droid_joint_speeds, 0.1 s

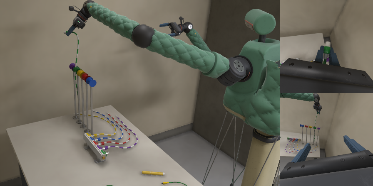R joints 53 19 -26 105 -96 57 -45, 826 35 1384, 29 95 -7, 87 -23 43, 110. L joints -48 123 51 67 74 -79 -114, 901 804 1426, 32 57 -76, 87 -50 0, 18. Torso joints 772. Camera -729 1644 1855, 68 -61 -41, -65 -76 5

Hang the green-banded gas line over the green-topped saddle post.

[0.00, 0.00, 0.00, 0.00, 0.00, 0.00, 0.00, 0.00, 0.06, 0.00, -0.03, 0.19, -0.01, -0.08, 0.15, 1.00, 0.000]
